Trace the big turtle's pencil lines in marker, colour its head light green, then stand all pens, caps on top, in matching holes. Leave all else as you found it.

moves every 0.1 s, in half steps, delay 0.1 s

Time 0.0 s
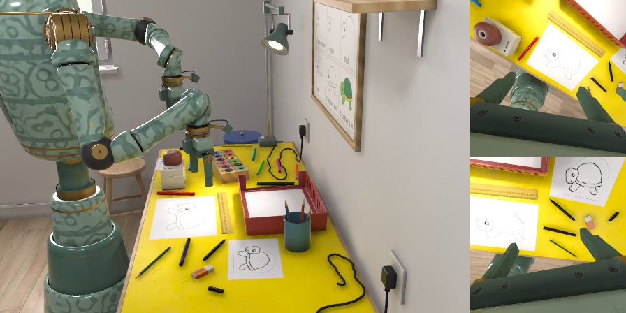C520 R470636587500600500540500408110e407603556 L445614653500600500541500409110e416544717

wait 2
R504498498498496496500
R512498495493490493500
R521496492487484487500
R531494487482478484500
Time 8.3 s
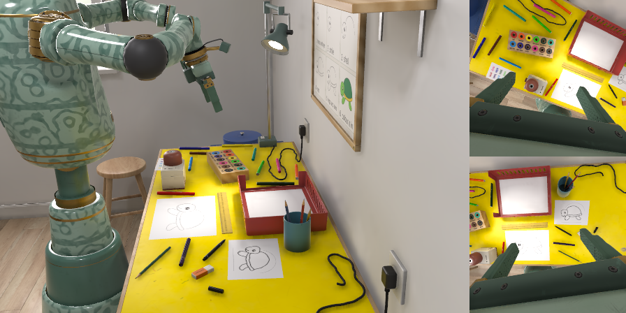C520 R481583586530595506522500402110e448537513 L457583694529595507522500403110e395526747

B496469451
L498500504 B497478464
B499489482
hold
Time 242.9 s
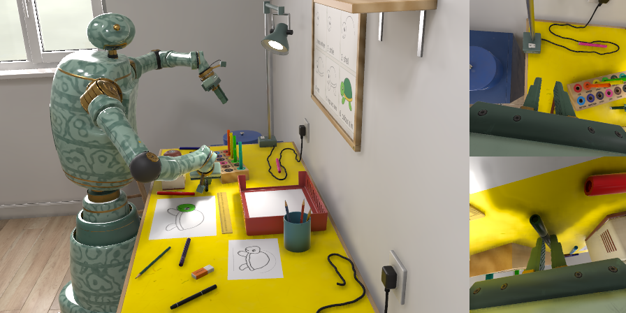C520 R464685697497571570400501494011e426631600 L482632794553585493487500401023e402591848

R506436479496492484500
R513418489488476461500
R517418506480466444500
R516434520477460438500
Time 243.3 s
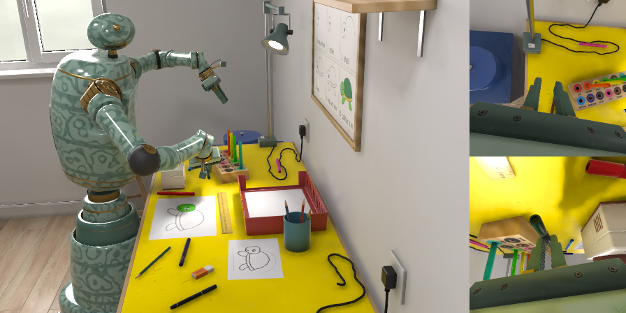C520 R466670694504575566404521482011e427624596 L482632794553585493487500401023e402591848

R517448528473456438500
R519454528469454439500
R519460528468456443500
R517462528464454446500
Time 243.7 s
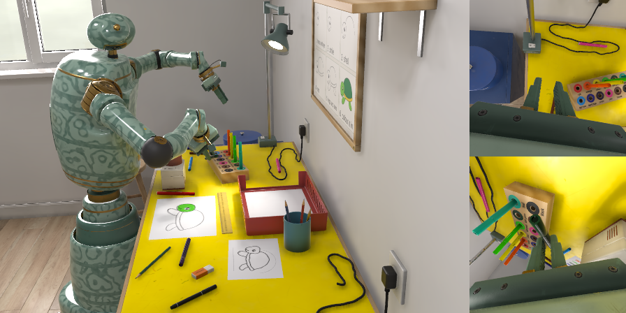C520 R470659700521582552434552445011e436620601 L482632794553585493487500401023e402591848

R517468526460454450500
R517472528457452452500
R517478528453452455500
R517480526449452457500
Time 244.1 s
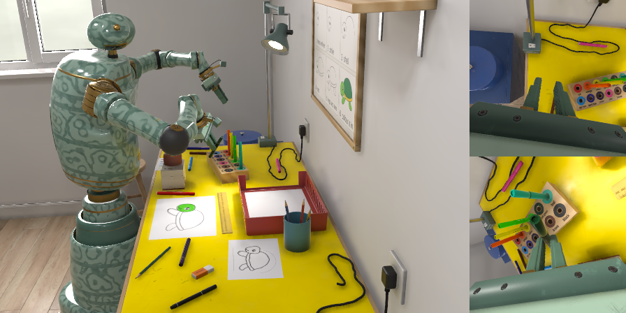C520 R474652707538585536481545413011e448615613 L482632794553585493487500401023e402591848

R517486524450454463500
R519494526450456469500
R525502524459466476500
R532510519474480487500
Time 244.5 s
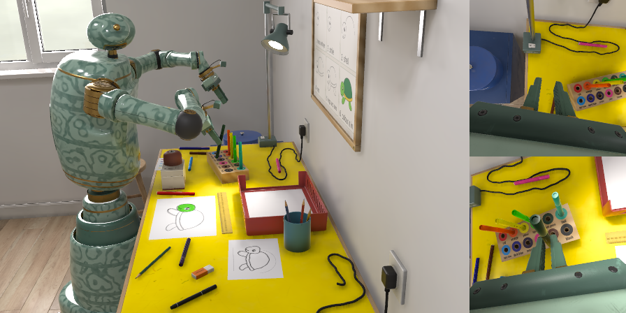C520 R479650712551584519521509403011e457608629 L482632794553585493487500401023e402591848

R527512511489490493500
R513506505
hold
R498500500500500500500
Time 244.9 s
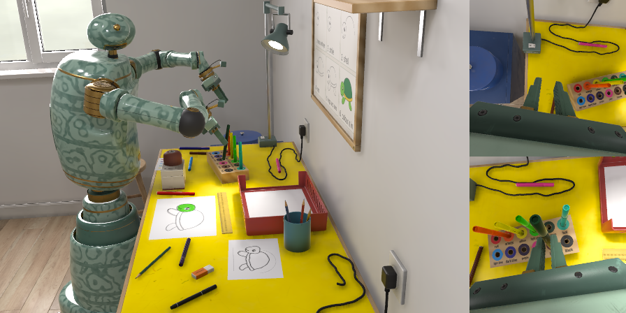C520 R483652715554583515528500404011e459607634 L482632794553585493487500401023e402591848

hold
R510504503501500494500
R533514509506500483500
R548520513508500477500
R548520513507500475500
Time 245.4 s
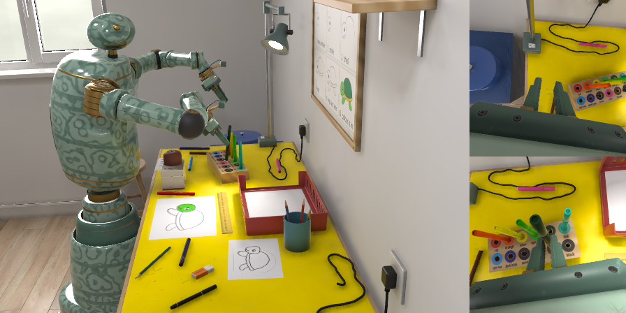C520 R487654716559579517528499404011e458610634 L482632794553585493487500401023e402591848

R533514511506500479500
hold
hold
hold
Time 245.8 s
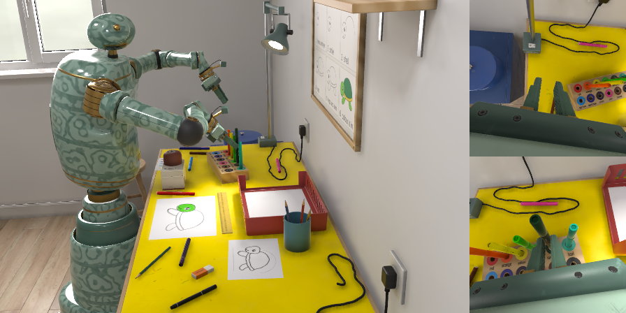C520 R494657718569570519527499404011e457615635 L482632794553585493487500401023e402591848

hold
R500508500
R500516500
R500516500
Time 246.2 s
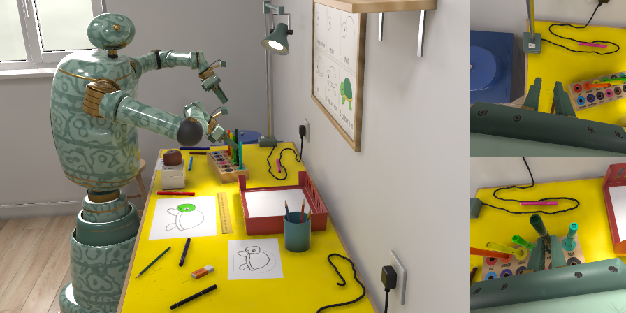C520 R494658718569570519527499404011e457615635 L482632794553585493487500401023e402591848

R500512500
hold
R498502500
hold
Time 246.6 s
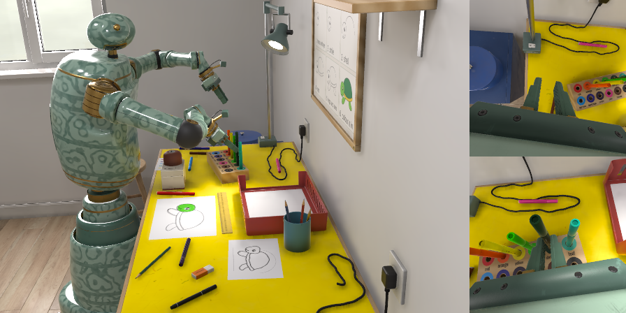C520 R494661718569570519527499404011e456617635 L482632794553585493487500401023e402591848

hold
R498512500e500500502
R498526500
R500530500
R500526500
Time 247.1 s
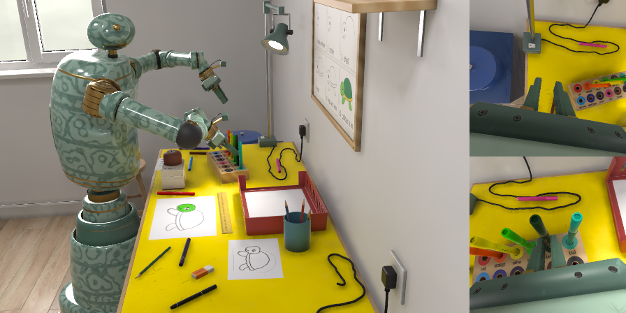C520 R494665718569570519527499404011e456618635 L482632794553585493487500401023e402591848

R498516500
hold
hold
hold
R498500500500500500512
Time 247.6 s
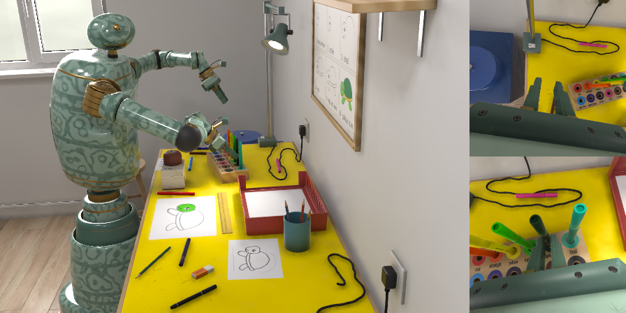C520 R494668718569570519527499404011e455620635 L482632794553585493487500401023e402591848

hold
hold
hold
R489488495
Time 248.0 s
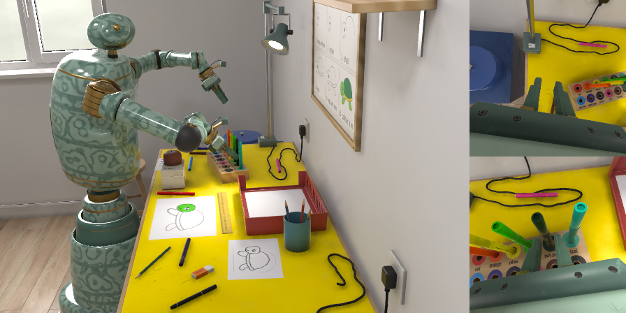C520 R494668718569570519527499404023e455620636 L482632794553585493487500401023e402591848

R473472491
R451462477501502510500e501482476
R431464457503504530500e499470456
R425478442503506548500e494464440
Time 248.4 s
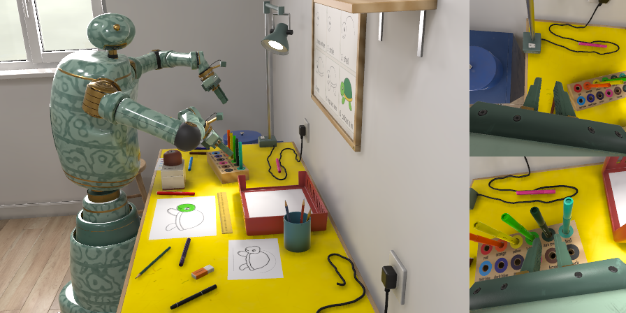C520 R486662714564574519527502404023e455618633 L482632794553585493487500401023e402591848

R430498433502508558500
R438512432501512564500
R445518434499512568500
R447518433497514569500
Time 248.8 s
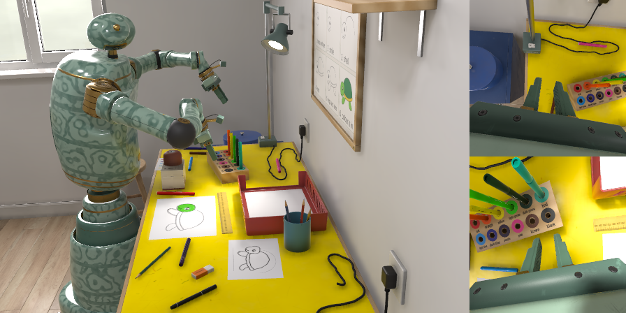C520 R471662700528594518516513402023e452612619 L482632794553585493487500401023e402591848

R449516435495514567500
R449516433491514567500
R449514433489514568500
R451514437487512564500
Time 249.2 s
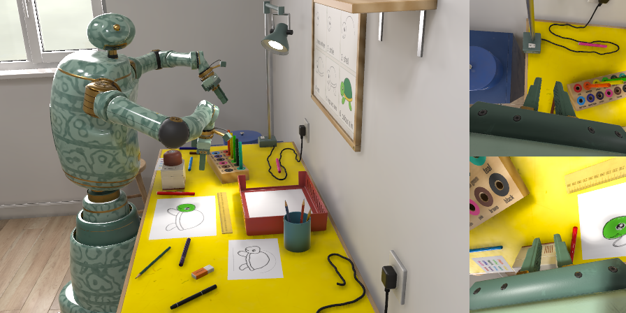C520 R460666685481597513499513401023e448608610 L482632794553585493487500401023e402591848

R451516439484510560500
R455522453487508546500
R461528474491504527500
R473526491
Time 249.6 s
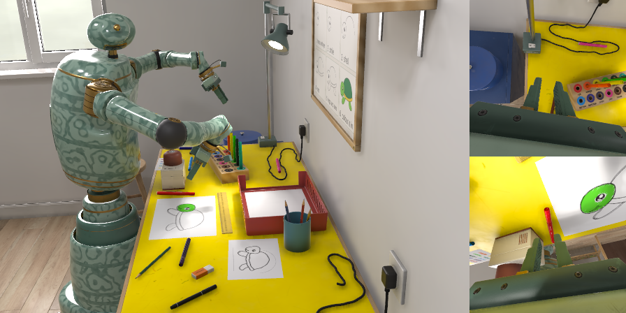C520 R450671674446584507489502401023e447608608 L482632794553585493487500401023e402591848

R488512497
hold
hold
hold
R484520504500502500504
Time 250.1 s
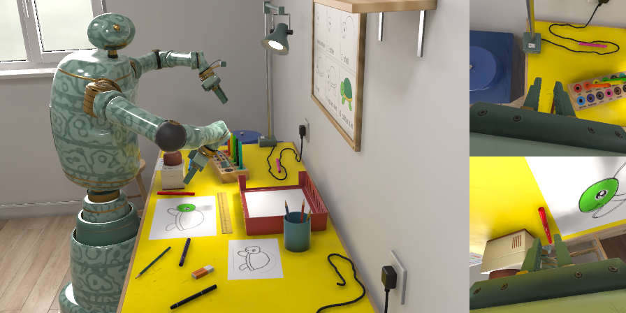C520 R448673673444583506489500401023e446610608 L482632794553585493487500401023e402591848

R471542507500504500500
R466548506500506500500
R468542505
R476532505500502500500
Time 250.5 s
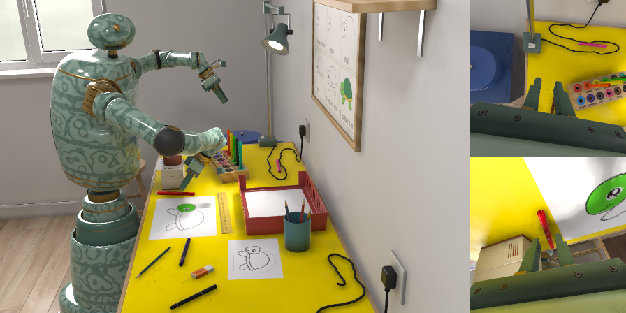C520 R443681674444583507487500401027e444614608 L482632794553585493487500401023e402591848

R484520502
hold
hold
R500500500
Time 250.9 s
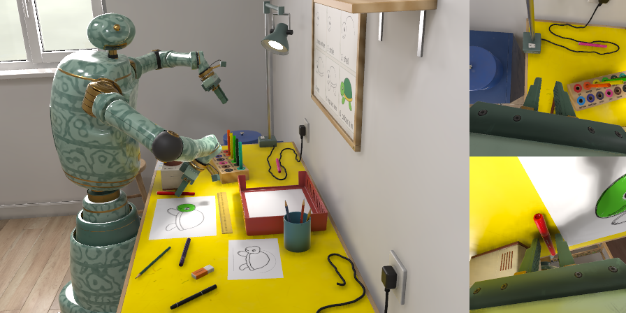C520 R439686675444582508486500401027e443618608 L482632794553585493487500401023e402591848

hold
R500498500500500500473
R500498500
hold
hold
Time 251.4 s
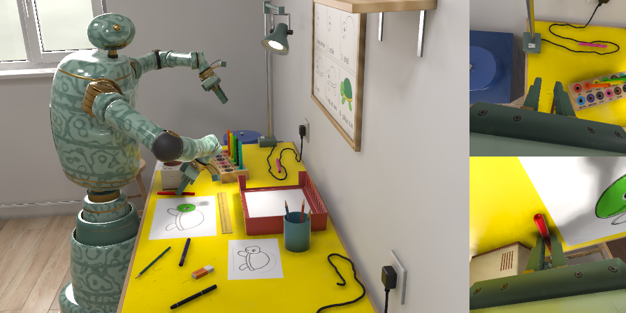C520 R440686675444583508486500401011e443618608 L482632794553585493487500401023e402591848

R500496500 L500496500
R510476499 L500472500
R524452497502500498500 L498448500
R538428498503500492500 L498444498
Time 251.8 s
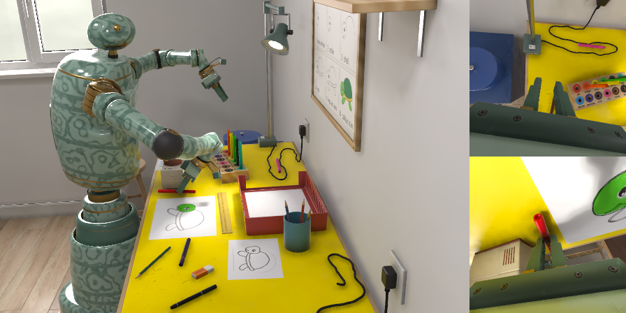C520 R441682675444583508486500401011e443616607 L482628794553585493487500401023e402590848

R548410501503500488500e511452493 L500450498
R558402512504498483500 L500470500
R563404525508496477500
R562418550509494469500
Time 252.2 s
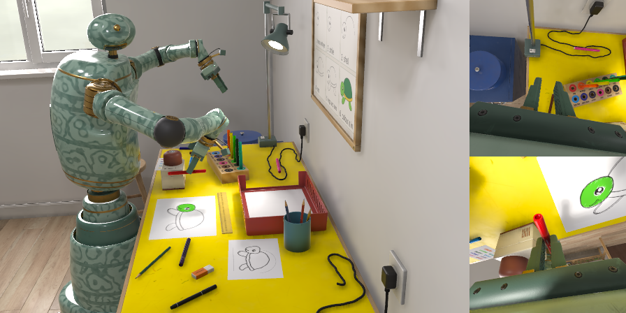C520 R453662676454588511487505401011e446606606 L482620794553585493487500401023e403588848

R558430572510494463500
R548450593511492457500
R538468609511492453500
R527484618511492449500e536504577
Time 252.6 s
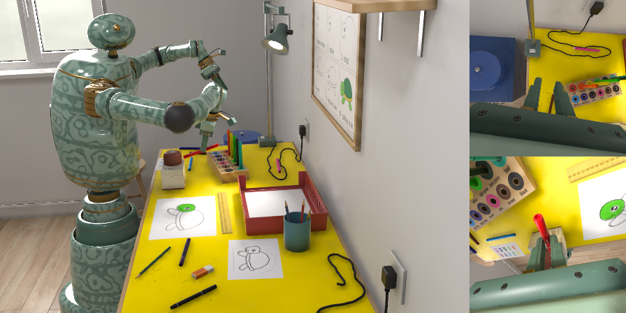C520 R464649694481597515496515401011e452597614 L482620794553585493487500401023e403587848

R517494621510492447500
R511502622508490443500
R507506622508490439500
R506506616505490437500e517512619
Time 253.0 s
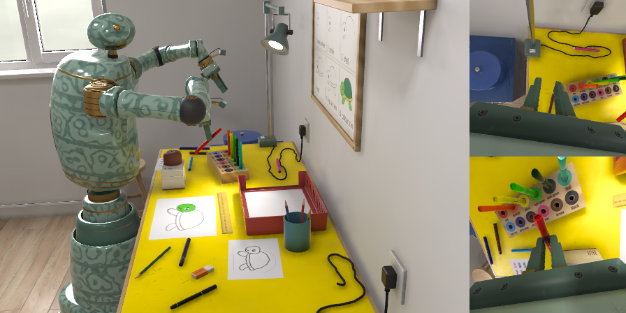C520 R468648720520596520510519402011e460597634 L482620794553585493487500401023e403587848

R506508610501490434500e507514626
R509510606499490434500
R517510601497492436500
R534514589496494442500
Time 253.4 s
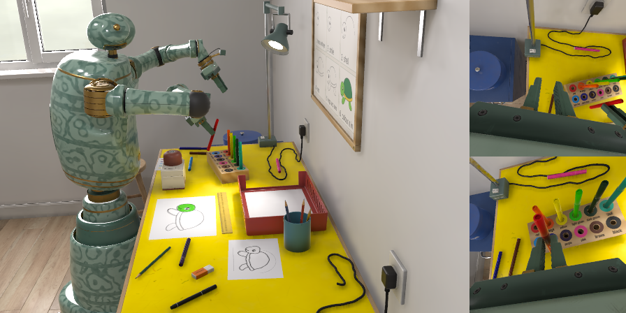C520 R471650744561576523524509403011e462599661 L482620794553585493487500401023e403587848

R548518573497496454500
R549520547499498474500
R541518522499498490500e494504517
R523510506
